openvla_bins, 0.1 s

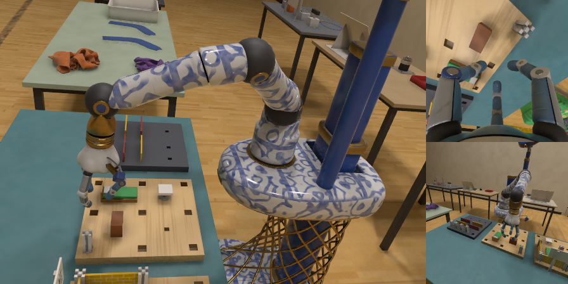R -282 127 874, -22 84 49, -95 -8 -29, 44, tips 0 -29 146, 26 15 147, -26 15 147. Base. Camera 692, 15 -85 -51

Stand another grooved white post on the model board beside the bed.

125 117 143 127 129 128 79 128 128 128 128 128 128 128 128 128 128 128 128
